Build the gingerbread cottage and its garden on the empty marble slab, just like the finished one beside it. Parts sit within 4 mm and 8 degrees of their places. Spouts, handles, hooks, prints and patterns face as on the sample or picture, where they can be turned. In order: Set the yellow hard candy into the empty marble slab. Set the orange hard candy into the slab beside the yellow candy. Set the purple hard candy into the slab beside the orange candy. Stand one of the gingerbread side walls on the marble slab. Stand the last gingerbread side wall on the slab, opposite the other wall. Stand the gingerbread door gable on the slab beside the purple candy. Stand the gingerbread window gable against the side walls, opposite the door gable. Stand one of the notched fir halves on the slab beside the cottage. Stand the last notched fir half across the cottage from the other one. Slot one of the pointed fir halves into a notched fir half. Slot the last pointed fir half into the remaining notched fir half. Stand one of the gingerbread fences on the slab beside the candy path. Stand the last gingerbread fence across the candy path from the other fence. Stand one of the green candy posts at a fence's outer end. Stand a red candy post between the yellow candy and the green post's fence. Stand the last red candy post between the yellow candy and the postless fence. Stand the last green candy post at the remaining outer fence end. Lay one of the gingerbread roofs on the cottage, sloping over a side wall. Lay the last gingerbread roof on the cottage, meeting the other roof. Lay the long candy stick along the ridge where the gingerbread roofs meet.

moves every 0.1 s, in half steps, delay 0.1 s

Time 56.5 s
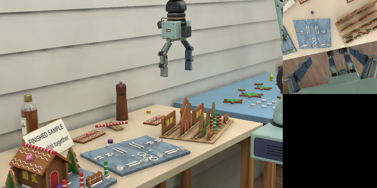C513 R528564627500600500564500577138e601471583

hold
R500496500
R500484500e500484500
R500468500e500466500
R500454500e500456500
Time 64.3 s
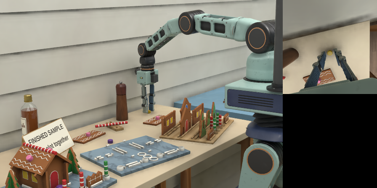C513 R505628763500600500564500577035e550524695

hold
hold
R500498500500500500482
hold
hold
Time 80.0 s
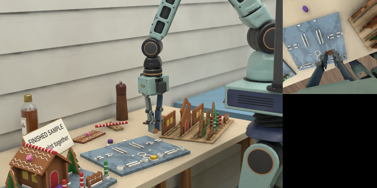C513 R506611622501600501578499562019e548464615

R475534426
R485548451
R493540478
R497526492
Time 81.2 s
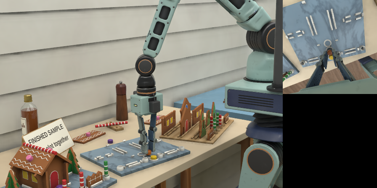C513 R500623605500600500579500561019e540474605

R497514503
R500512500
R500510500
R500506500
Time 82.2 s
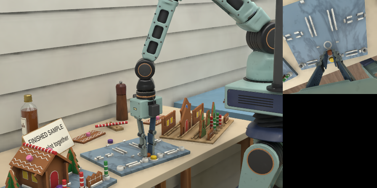C513 R500625606500600501579499562019e538476604

R500500500500500500509
hold
hold
hold
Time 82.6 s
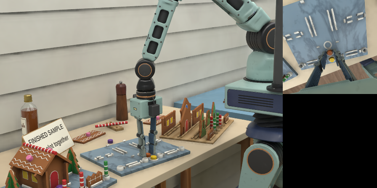C513 R500625606500600501579499562028e538476604

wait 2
R498484499500500500507
R496468505
R484452524
R469448546
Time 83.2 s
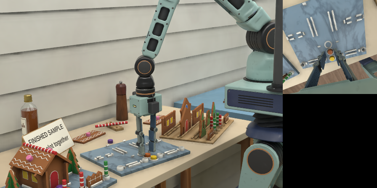C513 R499622606500600501579500562035e540474605

R452464569
R442486583
R438498588
R438500588
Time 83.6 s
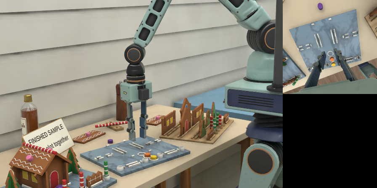C513 R490614620500600501579500562035e539472613

R438498589
R438498589
R438498588
R440500584
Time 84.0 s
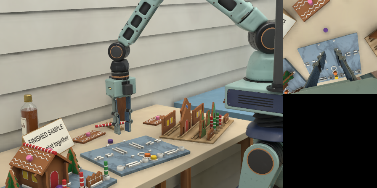C513 R477614639501600501579499562035e533478624

R452508569
R465518551
R481522527
R492518510
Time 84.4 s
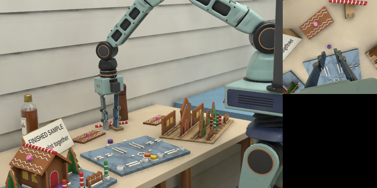C513 R466616655501600500579499562035e527487632

R497510501
R498506499
hold
hold
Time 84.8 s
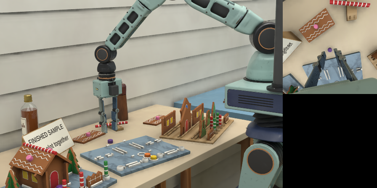C513 R465618656500600501579499562035e526489633

hold
R501514498
R501530496
R501542498
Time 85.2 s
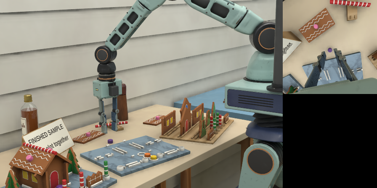C513 R465619656500600501579499562035e526490633

R501542498
R503532499
R500518500
hold
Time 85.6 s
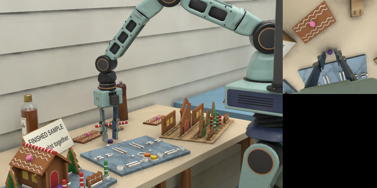C513 R465628655500600501579499562035e523495634

R500502500
hold
hold
R500500500500500500482
hold
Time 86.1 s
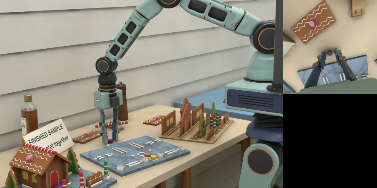C513 R465629655500600501579499562035e523496634

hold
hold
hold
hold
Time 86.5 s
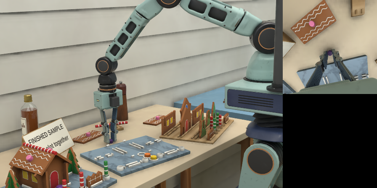C513 R465629655500600501579499562019e523496634

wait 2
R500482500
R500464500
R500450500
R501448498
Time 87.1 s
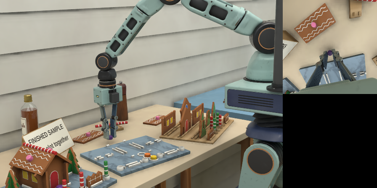C513 R465624655500600501579499562020e524493634

R500460500
R500478500
R499492502
hold
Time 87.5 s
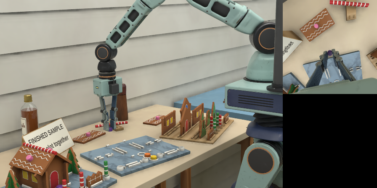C513 R465616655500600501579499562019e527488633

hold
hold
B496501500
B486504500
B472508500
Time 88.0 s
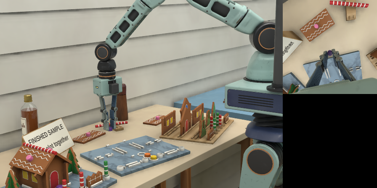C513 R465616655500600501579499562019e527488632

B458513500
B449515500
B446516500
B447516500
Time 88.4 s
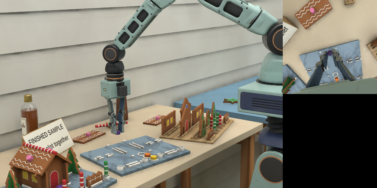C513 R475616641500600501579499562019e537488619

R500500500 B452515500
B462511500
B476507500
hold
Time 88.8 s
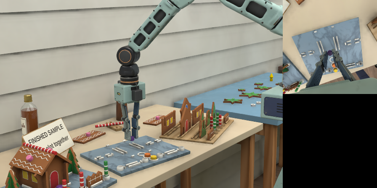C513 R488616622500600501579499562019e549488600

hold
hold
hold
hold
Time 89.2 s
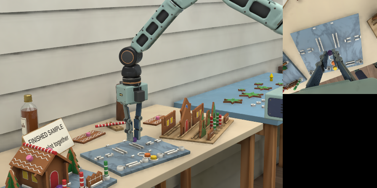C513 R489616621500600501579499562019e550488598

hold
hold
R500482500
R504466495
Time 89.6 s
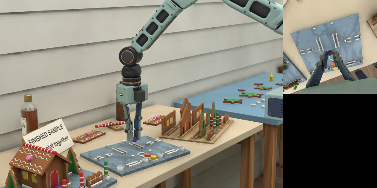C513 R489616621500600501579499562019e550488599

R519476473
R533500453
R531530454
R520550471
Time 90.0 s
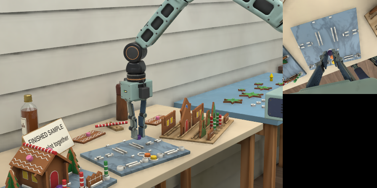C513 R493613614500600501579500562019e554482595

R509546488
R503526497
R502512501
R500506500
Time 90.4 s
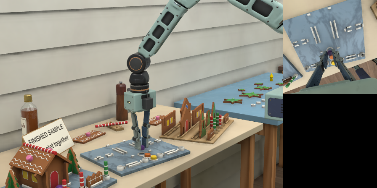C513 R495621612500600501579499562019e551486594

hold
hold
hold
R499506502
R499514502
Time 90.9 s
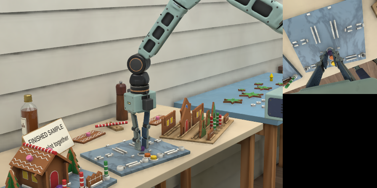C513 R495622612500600501579499562019e551486594

R502516501
R502514501
R500512500
R498510499
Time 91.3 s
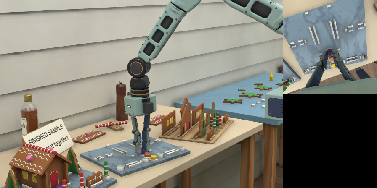C513 R495625612500600501579499562019e550488594

hold
R500502500
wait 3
R500502500498500499509
hold
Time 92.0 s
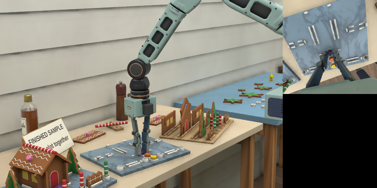C513 R495626612500600501579499562019e550489595

hold
hold
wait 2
R500500500
R500498500500500500493
